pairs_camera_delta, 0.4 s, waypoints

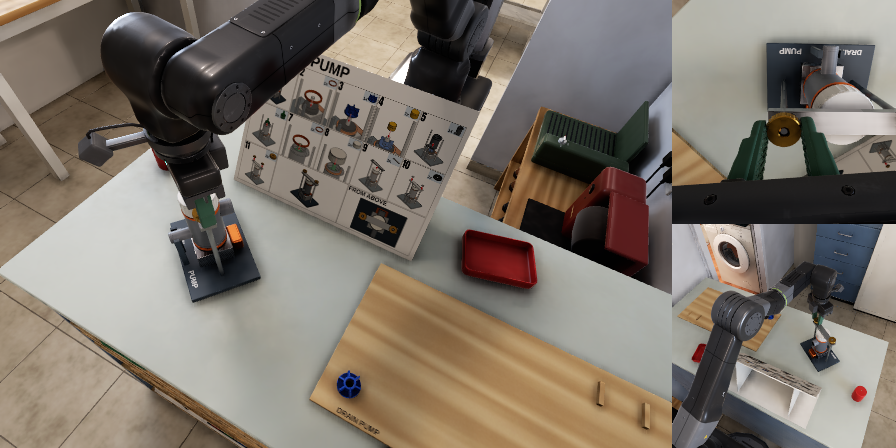R -190 -21 549, -9 59 80, -52 -71 47, 28. Base. Camera 646, 9 -59 -80

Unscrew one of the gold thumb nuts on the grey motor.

position x=+0 y=+0 z=+0 rotation rx=+0.9 ry=-5.9 rz=-8.1 grip=+15
